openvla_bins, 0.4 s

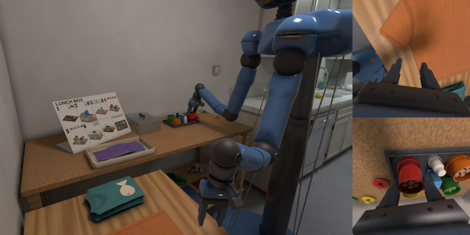R 121 -36 1630, -25 83 50, -74 17 -65, 57. L 102 306 605, -15 95 28, -98 -11 -14, 47. Base. Camera 516, 2 -96 -29

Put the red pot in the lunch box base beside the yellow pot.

128 130 129 128 128 128 148 128 128 128 128 128 128 128 128 128 128
